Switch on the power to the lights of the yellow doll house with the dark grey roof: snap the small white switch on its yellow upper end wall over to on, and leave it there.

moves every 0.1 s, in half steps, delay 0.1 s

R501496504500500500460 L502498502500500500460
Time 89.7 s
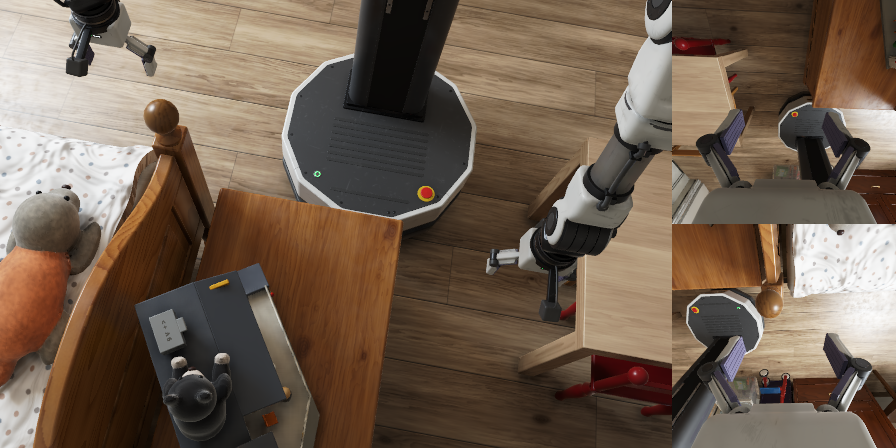C568 R422721410500600500402500520096e398622470 L589737322500600500402500520096e595610352

R510498499499498496460 L481500491497504506460
R521500491496494487460 L451502477494510515460
R540504475491492477460 L418504463491514525460
R552506455484490470460 L395502456488518531460
R558508431476490471460 L383498454486520532460
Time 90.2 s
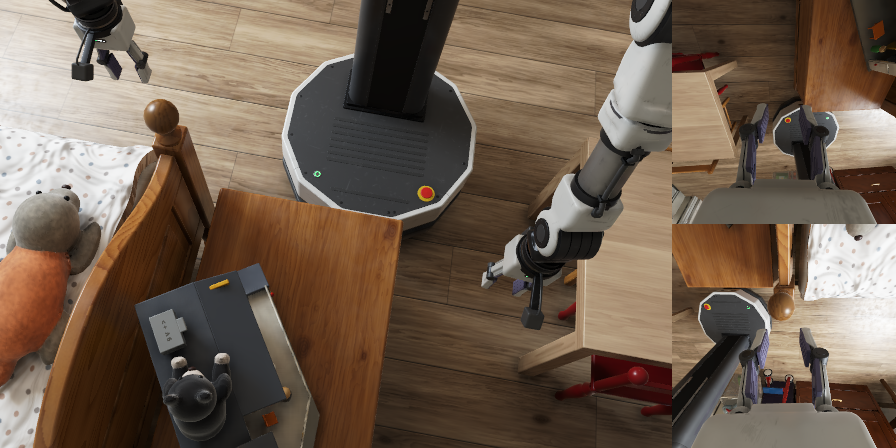C568 R427722407510599497402511516029e398617465 L578737317490599496404491526029e592612352

R554510410467492473500 L379494458485522534500
R541508419468496482500 L399492468488518531500
R526506443477498491500 L430490481491512523500
R514502468482498496500 L457490490494508515500
R511500477486496498500 L468492496494506511500
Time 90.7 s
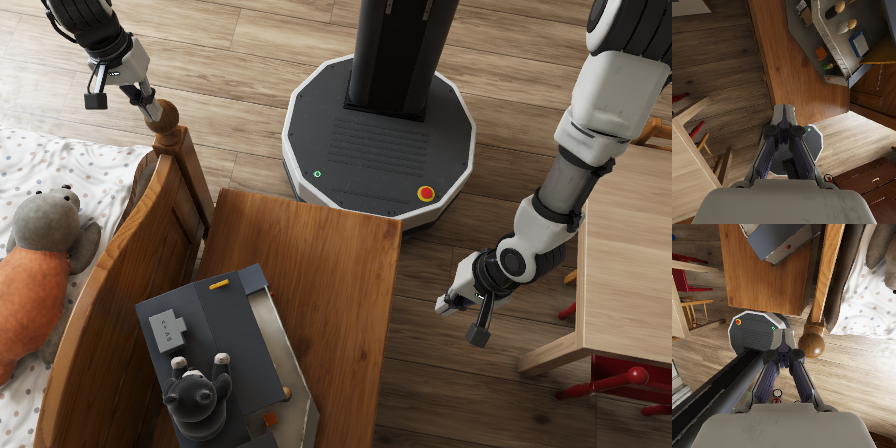C568 R436725390526594478404528507000e405606439 L555736309468594491412474540000e584617354

R511500479488498500500 L470494496495506509500
R511502477488498500500 L470494496497504510500
R515502478488496498500 L473494494497504510500
R513502478488496498500 L473494494497504510500
R516504472486496500500 L462492495494508511500
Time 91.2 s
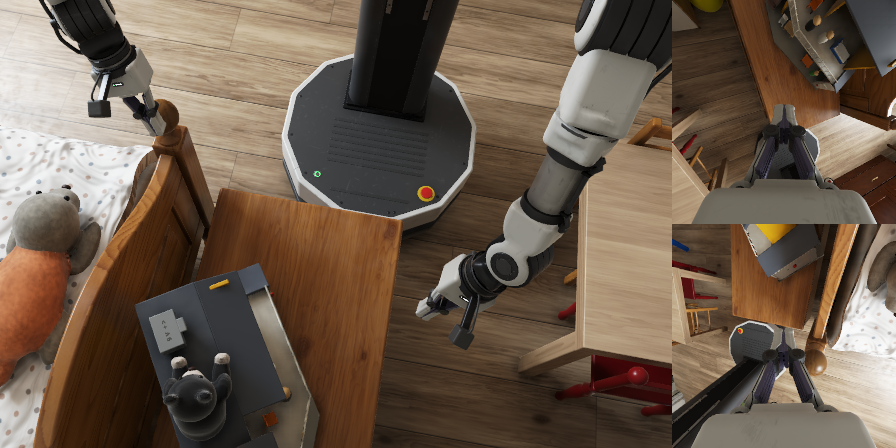C568 R438726383528591469404529501000e408605431 L546735307460591489416469545000e581619355

R521504462482496500500 L448488495494510515500
R530506458478494499500 L438484494494510517500
R535504452476494499500 L432484495493510519500
R538508439470494498500 L416476495489514523500
R543510421462496501500 L395470498488518529500
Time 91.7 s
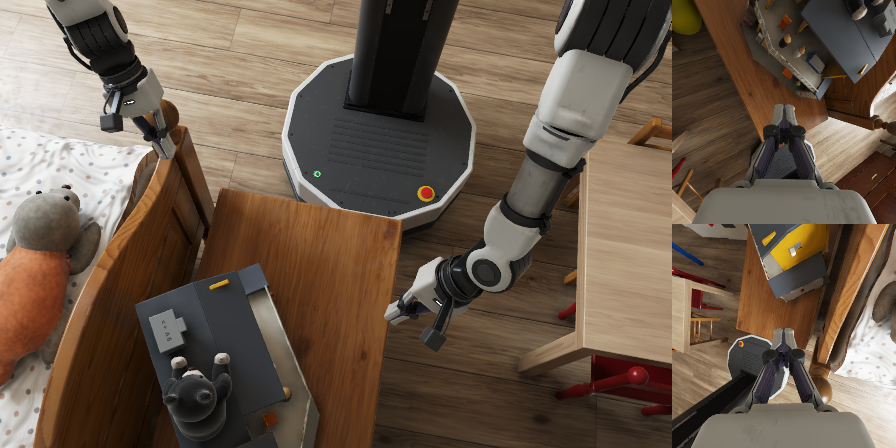C568 R443728373530585457405530492000e413606420 L533732305449585488424462553000e578622356

R542514413457500504500 L383462501486520532500
R538514414456502510500 L378458506485522534500
R532512424456502512500 L379452512485522536500
R531510432455502516500 L381448518485522536500
R530508439457504518500 L384444525485520536500
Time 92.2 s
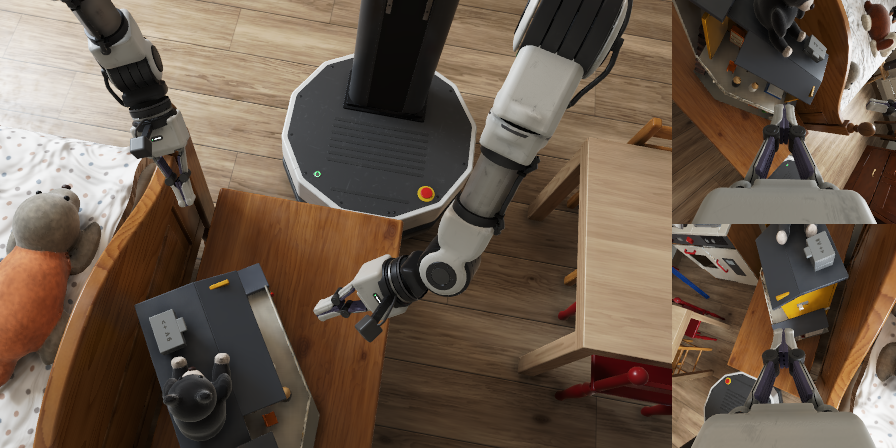C568 R452731353526568432403520483000e429615399 L504723306427568490446452569000e569628359

R529508447461504521500 L389442530487520535500
R525506461467504518500 L403446531488518533500
R520504474476504515500 L421452532490516529500
R512500489487502508500 L453468522493510519500
L480482511
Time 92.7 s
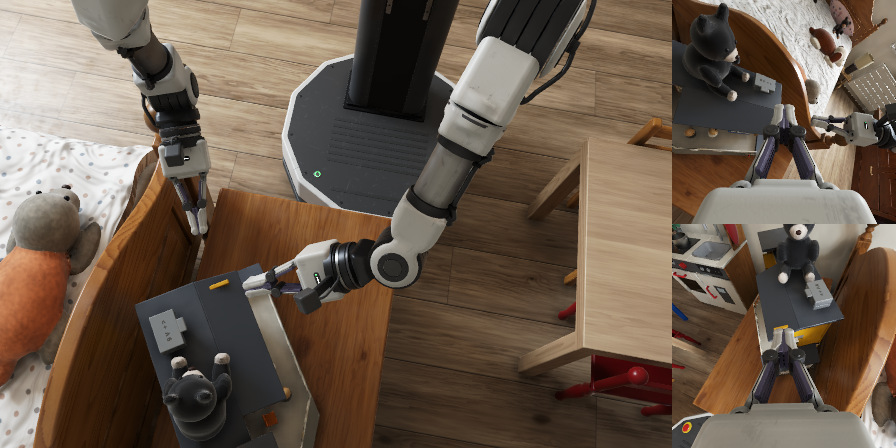C568 R457733342515551415401501483000e443627386 L480712312412547497470449580000e561634364

R502496502498500502500
hold
R504498501
hold
hold
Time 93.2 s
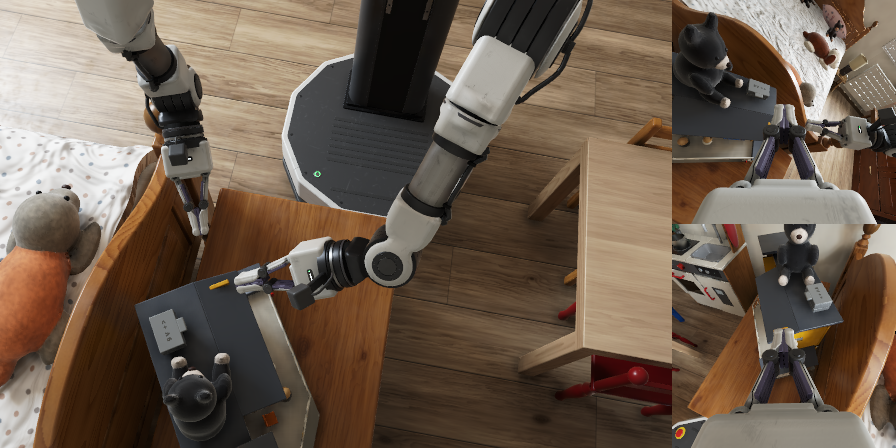C568 R458733342514550415401500483000e444628385 L479711312411545497471449581000e561635364

hold
R504496503 L505496507
L507496507
R504496503
hold
hold
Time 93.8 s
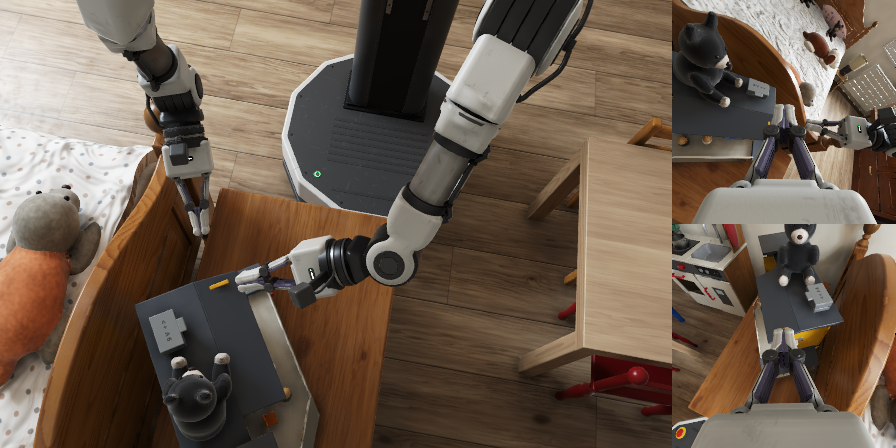C568 R458733342514550415401500483000e445627385 L479711312411545497471448581000e561634364

hold
R502500502 L503500504
R502510502e500516500 L503510504e502524498
R502526502e500530500 L503524504e502538498
R502540502e500546500 L504540503e502554498
R502550500e502554498 L502550502e502564498
R502560500e504564497 L502560502e504574499
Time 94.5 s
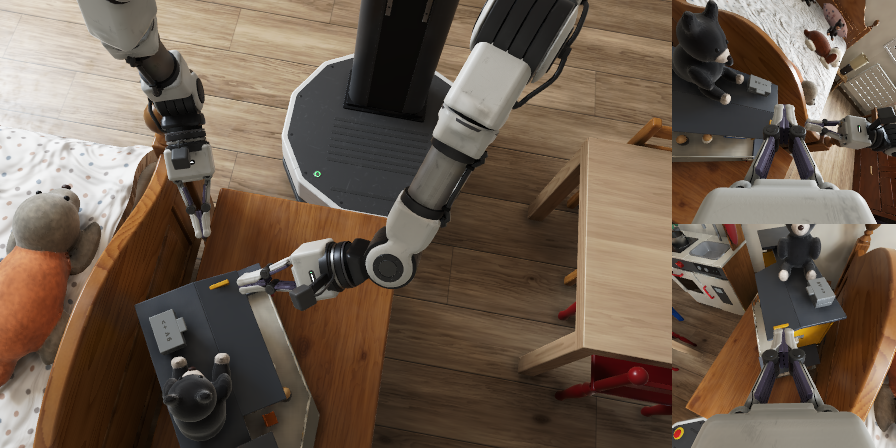C568 R458738342514550415401500483000e445632385 L480715313411545497471448581000e561638364

R502558502e504564497 L504558503e504572499
R502548502e502554498 L504548503e504562499
R502542502e502548498 L504540503e502554498
R502540502e502544498 L503536504e502550500
R502536502e502542498 L503534504e502548500
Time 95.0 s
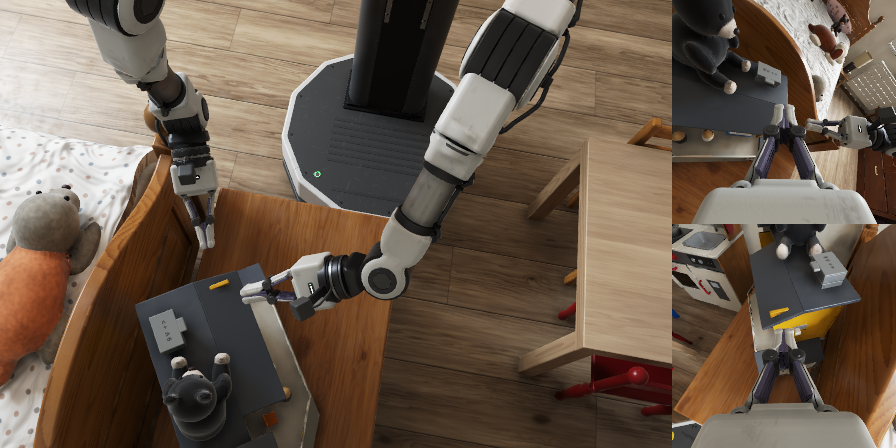C568 R458752342514550415401500483000e445648385 L479730312411545497471448581000e561654364

R502532500e502538498 L504532503e502546500
R502532500e502538500 L504534503e502546500
R504536503e500542500 L504536503e502550500
R502542502e500546500 L502540502e502554500
R502544502e502548500 L501542504e502556500
